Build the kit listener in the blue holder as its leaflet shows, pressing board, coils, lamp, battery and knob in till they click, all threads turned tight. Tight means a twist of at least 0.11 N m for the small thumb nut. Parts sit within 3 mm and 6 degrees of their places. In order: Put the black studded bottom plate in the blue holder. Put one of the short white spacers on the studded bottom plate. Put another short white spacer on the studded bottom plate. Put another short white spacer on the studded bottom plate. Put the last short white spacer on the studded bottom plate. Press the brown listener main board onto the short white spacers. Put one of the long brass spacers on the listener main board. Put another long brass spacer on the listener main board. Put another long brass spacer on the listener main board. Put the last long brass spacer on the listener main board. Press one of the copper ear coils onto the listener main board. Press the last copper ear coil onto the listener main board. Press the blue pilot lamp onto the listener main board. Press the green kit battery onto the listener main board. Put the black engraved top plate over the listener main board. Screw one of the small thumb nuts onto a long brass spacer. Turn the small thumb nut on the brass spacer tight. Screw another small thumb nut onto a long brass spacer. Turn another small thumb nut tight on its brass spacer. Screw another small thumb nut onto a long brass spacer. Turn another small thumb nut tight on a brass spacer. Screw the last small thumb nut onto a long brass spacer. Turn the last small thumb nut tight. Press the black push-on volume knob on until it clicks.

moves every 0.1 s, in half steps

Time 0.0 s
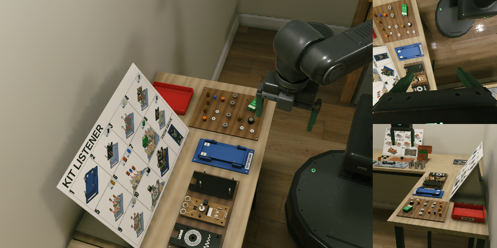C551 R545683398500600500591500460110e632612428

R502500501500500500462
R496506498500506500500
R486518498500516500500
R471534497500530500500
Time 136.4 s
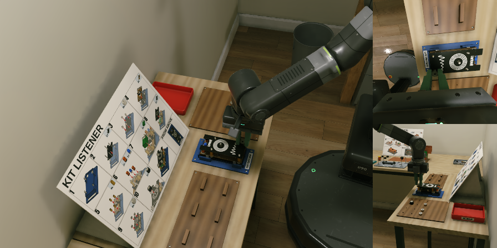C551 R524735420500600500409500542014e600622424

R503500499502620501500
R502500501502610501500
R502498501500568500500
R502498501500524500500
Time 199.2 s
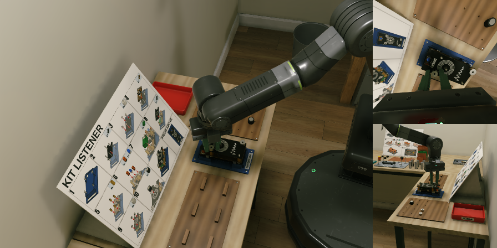C551 R501735417500600500598500522021e583633421

R502498501500496500500
hold
hold
R502498501500508500500
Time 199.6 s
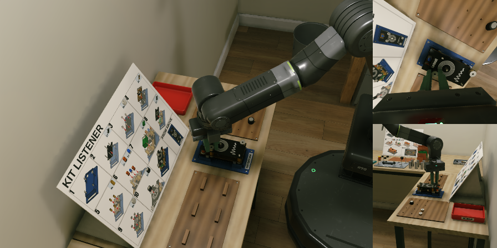C551 R501735417500600500597500523015e583633421

R502498501500550500500
R502498501500592500500
R502498501500612500500
R502498501500614500500
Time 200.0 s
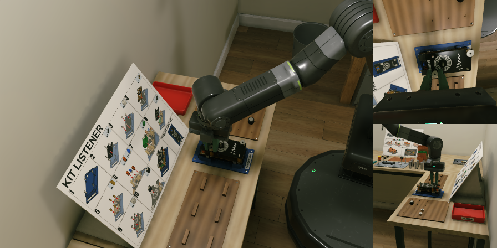C551 R501735417500600500590500456015e583633421

R502498501500614500500
R502498501500616500500
R502498501500616500500
R502498501500616500500
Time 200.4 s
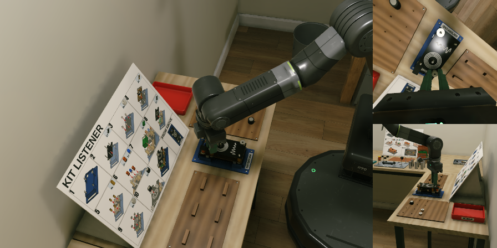C551 R501735417500600500535500406015e583633421

R502498501500616500500
R502498501500616500500
R502498501500616500500
R502498501500616500500
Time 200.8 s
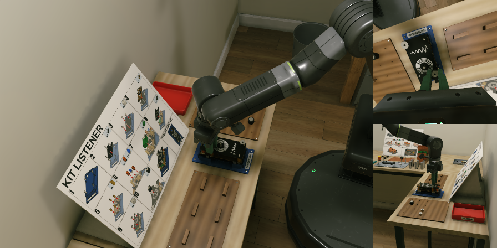C551 R501735417500600500442500419015e583634421

R502498501500616500500
R502498501500616500500
R502498501500616500500
R502498501500608500500
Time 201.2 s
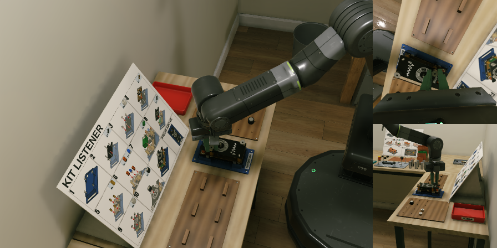C551 R501735417500600500400500491015e583634421

R503498499499568502500
R503498499499526502500
hold
hold
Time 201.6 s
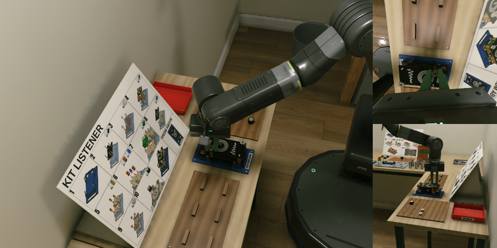C551 R501735417500600500401500511015e583633421

R502498501500544500500
R502498501500580500500
R502498501500560500500
hold
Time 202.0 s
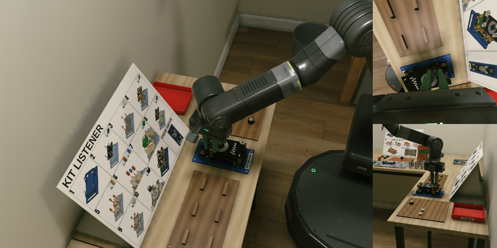C551 R501735417500600500412500548015e583634421

hold
hold
R502498501500500500510
R502498501500500500507
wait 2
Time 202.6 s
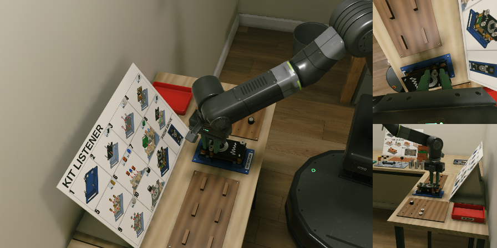C551 R501735417500600500413500549024e583634421

hold
hold
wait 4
R504480502
R505462504500496500500
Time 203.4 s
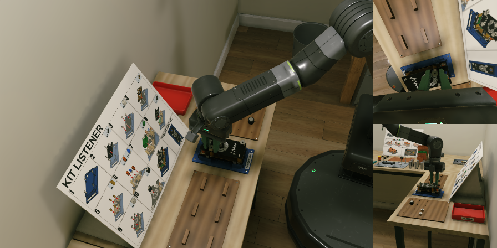C551 R501734417500600500413500549021e584633421

R508460516500480500500
R513470531500460500503
R518486546500444500500
R520498556500432500500
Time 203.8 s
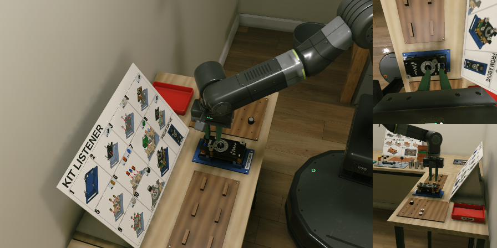C551 R503728423500600500403500523024e587630424

R523504559500426500500
R523504559500426500500
R523504559500426500500
R523504559500426500500
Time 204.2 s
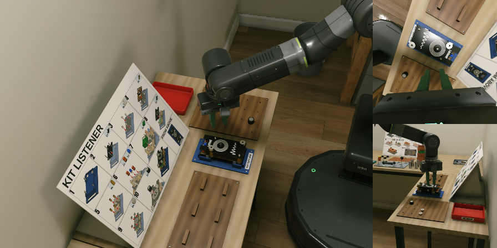C551 R508729436500600500405500468024e590627430

R523502559500426500500
R523504559502426501500
R523504559502426501500
R523504559500426500500
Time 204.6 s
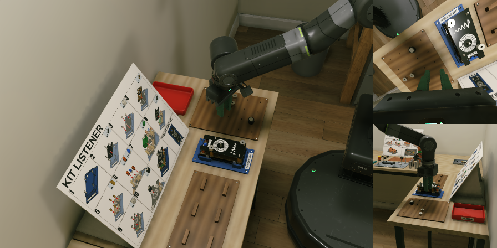C551 R513730449500600500437500423024e592626436

R523504559500426500500
R521504559500426500500
R522502557500426500500
R524504557502426501500
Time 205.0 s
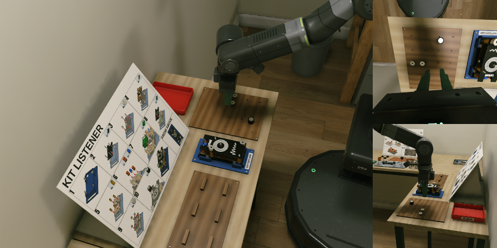C551 R517731462500600499488499401024e594625441

R523504559502426501500
R521506559500428500500
R522516552500434500500
R518528544502442501500
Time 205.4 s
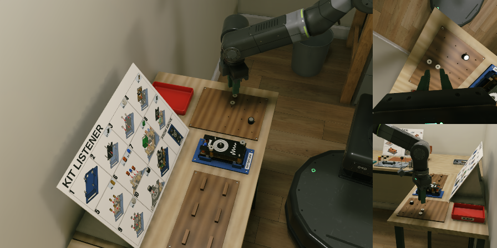C551 R522734475500600499540499408024e595625447

R513534527503464499500
R504536510502484501500
R502522501
R503506499500500500500
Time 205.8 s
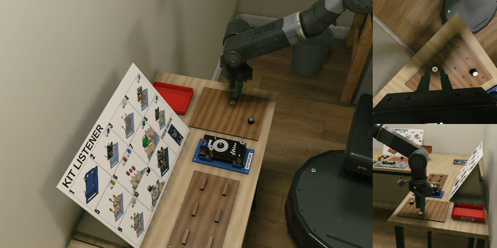C551 R523741479500600500555500417024e592627449

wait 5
R501500498
hold
hold
hold
R501514498
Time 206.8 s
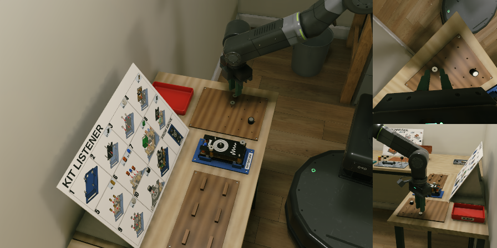C551 R523741479500600500555500417024e592627449

R500528500
R500532500
R503526499
R503514499
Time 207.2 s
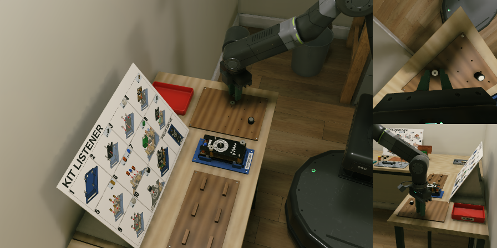C551 R523747479500600500555500417024e588629449

hold
hold
R501498498500500500476
hold
hold
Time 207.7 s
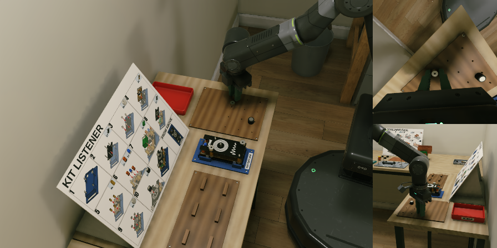C551 R523747479500600500555500417015e588629449

hold
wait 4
R503480499
R503458499500498500500
R501434492500492500500
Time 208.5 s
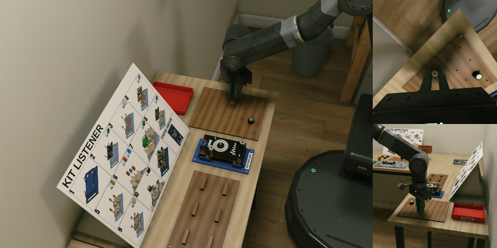C551 R523743478500600500556500417015e590628449

R499424480500480500500
R501442461500458500500
R501470446500440500500
R498490436500432500500
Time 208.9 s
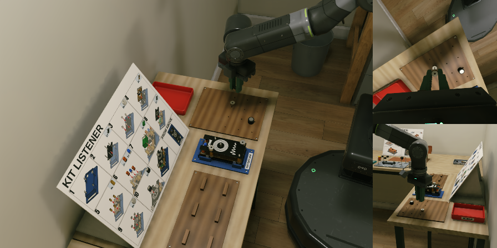C551 R523731471500600500577500437015e597623445

R500496433500428500500
R501500434500426500500
R501498435500426500500
R499498435500428500500
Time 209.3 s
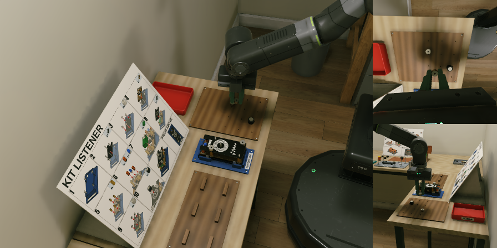C551 R522731457500600500599500487015e598622439

R499500435500428500500
R501500435500428500500
R501498434498426499500
R500498433498426499500
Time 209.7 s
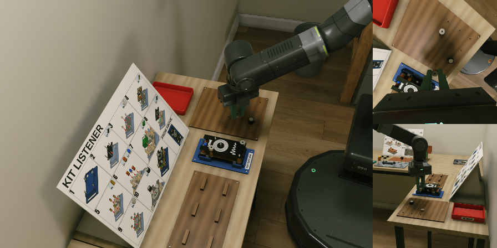C551 R522731442500600500591500541015e599622433

R499498435499428502500
R501498435499428502500
R501498435500428500500
R499500435500428500500
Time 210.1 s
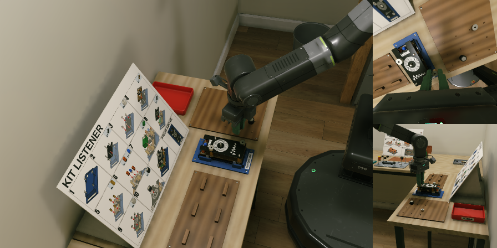C551 R522731428500600501556500583015e600622427

R501500435498426499500
R502498438498428499500
R500498442500434500500
R499500454499450502500
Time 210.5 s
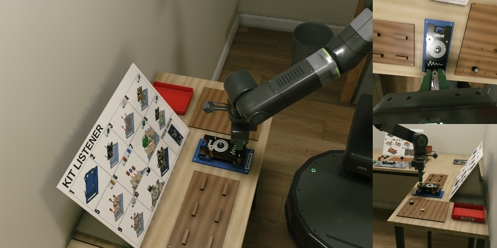C551 R521731414500600501505499600015e599623422

R500500470497466501500
R502498486498482499500
hold
hold
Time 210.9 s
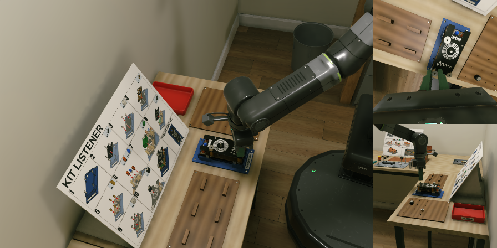C551 R521731410500600500489500599015e599623420

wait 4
R504498502
hold
hold
hold
R502508501
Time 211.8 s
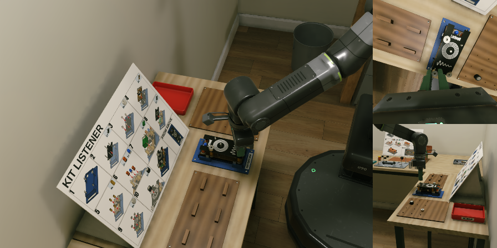C551 R521731410500600500489500599015e599623420

R502516501
R502518501
R502512501500508500500
R502506501500550500500
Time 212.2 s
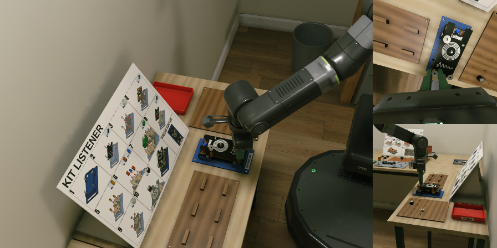C551 R521735410500600500496500600015e598624420

R502502501502594501500
R502500501502614501500
R502500501500618500500
R502500501500620500500
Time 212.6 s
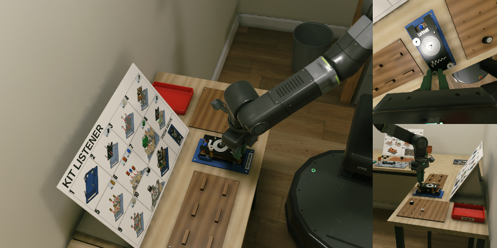C551 R521735410500600500573500568015e597624420

R502500501500620500500
R502500501500618500500
R502500501500618500500
R504500502500618500500
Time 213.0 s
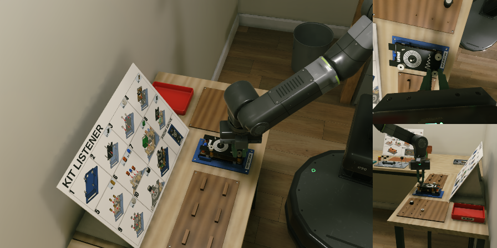C551 R521735410500600500600500497015e598624420

R504500502500620500500
R504500502500620500500
R504500502500618500500
R504500502500618500500
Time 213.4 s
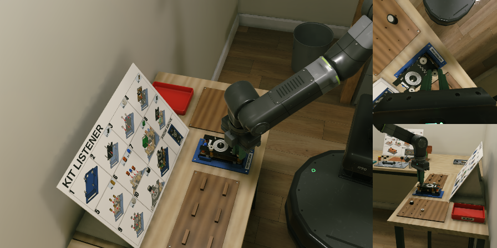C551 R521735410499600500560500420015e598624420

R504500502501620498500
R504500502501620498500
R504500500500618500500
R504500500500618500500
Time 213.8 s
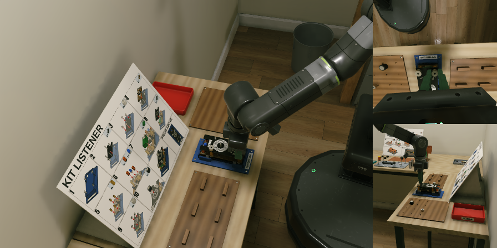C551 R521735410500600500464500407015e598624420

R504500500500618500500
R504500500500618500500
R504500500498620499500
R504500500498620499500
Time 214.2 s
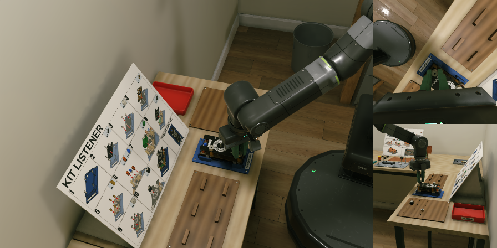C551 R521735411500600500404500471015e598624420

R503500499500618500500
R503500499500618500500
R503500499500620500500
R503500499500620500500
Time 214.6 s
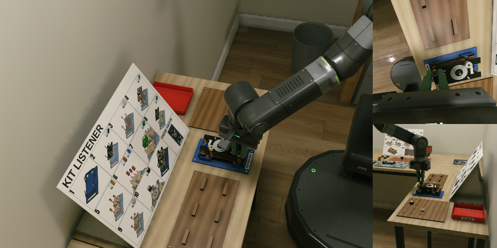C551 R521735411500600500417500556015e597624420

R503500499500610500500
R503500499500568500500
R503500499500524500500
hold
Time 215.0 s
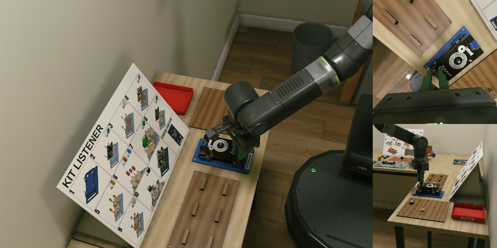C551 R521735410500600500448500585015e598624420

hold
R503500499500500500510
R503500499500500500507
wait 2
R502498501500492500500
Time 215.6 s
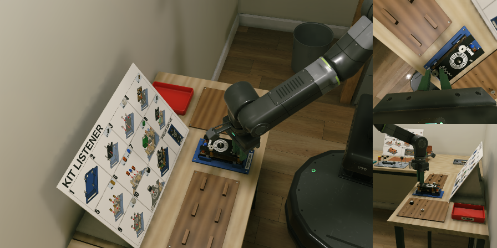C551 R521735410500600500448500585022e597624420

R501498503500450500500
R502498501500406500500
R502498501500386500500
R502498501500382500500
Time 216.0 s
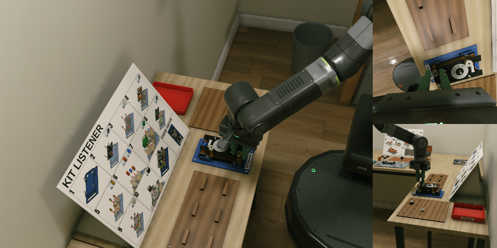C551 R521735410500600500414500552022e597624420

R502498501500380500500
R502498501500380500500
R502498501500382500500
R502500501498382499500
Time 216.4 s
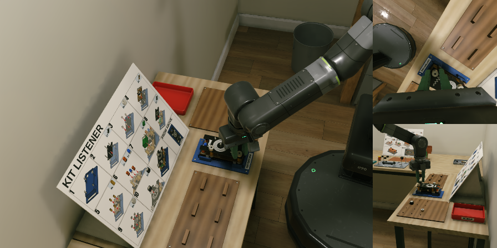C551 R521735410500600500406500465022e598624420

R503500499498380499500
R503498499500380500500
R502498501500382500500
R502498501500382500500
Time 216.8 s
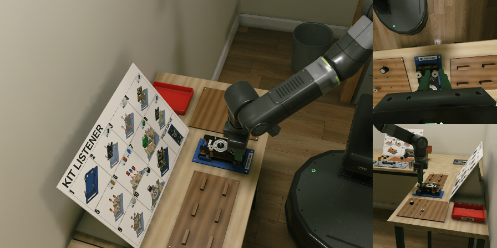C551 R521735410500600500480500402022e597624420

R502498501500382500500
R503498499500382500500
R502500501500380500500
R502500501499380502500
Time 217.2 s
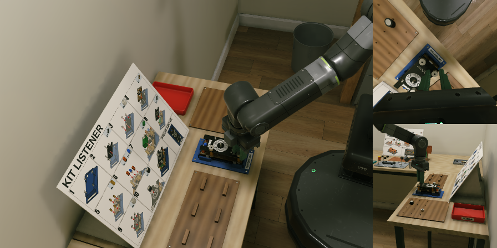C551 R521735410500600500564500423022e597624420

R502498501499382502500
R502498501500382500500
R502498501500382500500
R503498499500382500500
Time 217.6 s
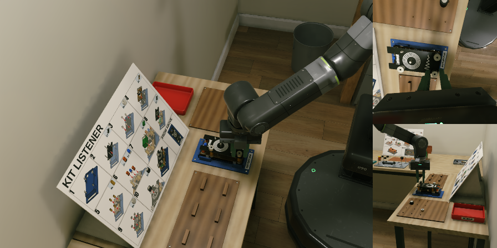C551 R521735410500600500600500502022e597624420

R503498499502380501500
R502498501500380500500
R502500501500382500500
R502500501499382502500
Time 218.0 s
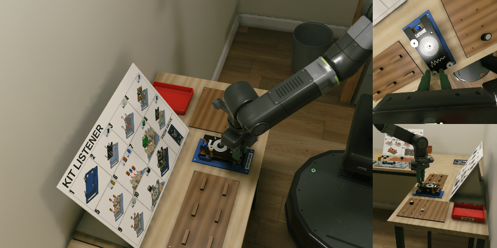C551 R521735410500600500561500580022e597624420

R503498499499382502500
R502498501500390500478
R502498501500430500500
hold
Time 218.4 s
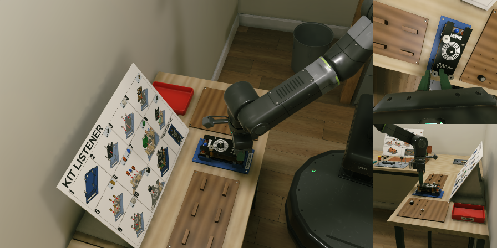C551 R521735410500600500494500600022e597624420

R502498501500496500500
hold
hold
R502498501500510500500
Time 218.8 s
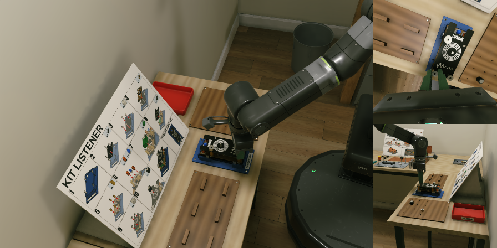C551 R521735410500600500489500599014e597624420

R502498501500550500500
R502498501500594500500
R502498501500614500500
R502498501500618500500
